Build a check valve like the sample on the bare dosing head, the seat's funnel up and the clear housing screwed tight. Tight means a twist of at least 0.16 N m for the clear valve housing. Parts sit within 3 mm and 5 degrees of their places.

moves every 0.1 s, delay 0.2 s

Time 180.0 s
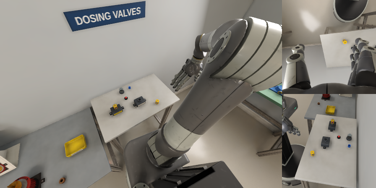C553 R580637378500600500407500463152t500408676i530590678m500590678r470590678e548533291

hold
Ri500503499r500503499
Ri500513494r500513494
Ri500520490r500520490
Ri500528483r500528483
Ri500522485r500522485
Ri500512491r500512491
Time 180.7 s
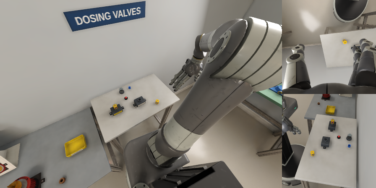C553 R580637378500600500407500463152t500408676i530606671m500590678r470606671e548533291

Ri500506495r500506495
Ri500503497r500503497
Rt500501500m500499500
R495503502500499500500t500509500m500491500
R486507506500497500500t500512500m500488500
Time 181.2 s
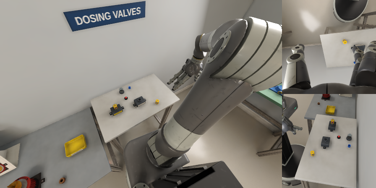C553 R580637378500600500407500463152t500407676i530622659m500590678r470622659e548533291

R476513511500494500500t500511499m500489499
R467518515500491500500t500509499m500490499
R461521518500489500500t500508500m500489500
R458523520500488500500t500507500m500488500
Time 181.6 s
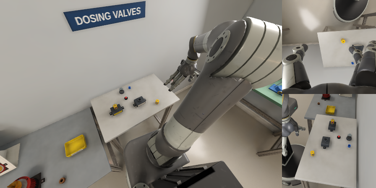C553 R572641381500600500410500457134t500420676i530621660m500577678r470621660e548533293

R457523520501487500500t500507500m500488500
R457523519501487500500t500507500m500488500
R457523519501488500500t500507500m500488500
R457523520500488501500t500508500m500488500
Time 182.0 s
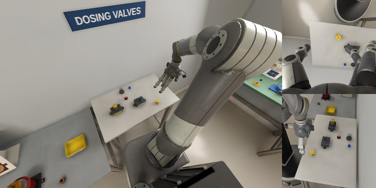C553 R554651390500600500419500441111t500428676i530621660m500563678r470621660e551536301

R457523519500487501500t500509500m500488500
R458523519501487500500t500509500m500488500
R458523519501488500500t500510499m500488500
R457523520501488500500t500510500m500488500
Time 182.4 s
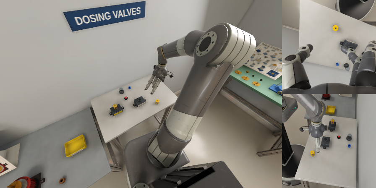C553 R534662398500600499433499426088t500436676i530621660m500548678r470621660e553542314

R457523520501487500500t500510500m500488500
R457523520501487501500t500509500m500495500
R458523519501488501500t500511500m500495500e491524532
R458523519501488500500t500512500m500496500e488525532
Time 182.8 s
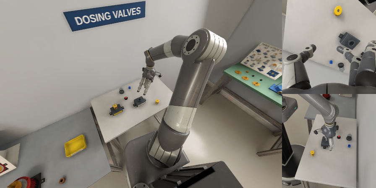C553 R515673407500600499448500414064t500447676i530621660m500534678r470621660e550550329

R458523519501488500500t500512500
R457523520501487501500t500512500
R457523520501487501500t500502499m500496499
R458523519501488500500t500508498i500501499m500486496r500501499
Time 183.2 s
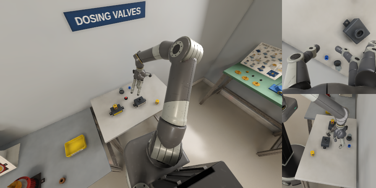C553 R496683416500600499465499406047t500460676i530621660m500530678r470621660e544562344

R460522518501488500500t500502500i500504496m500499500r500504496
R462520517501489500500t500508499i500502498m500493499r500502498
R471516514501492500500t500502501i500505496m500508502r500505496
R480511510501494501500t500502500
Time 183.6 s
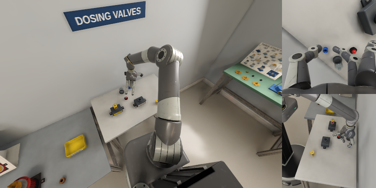C553 R477693424500600499484499401034t500466675i530620661m500523677r470620661e533575356

R490505505
R497501502501499500500
hold
hold
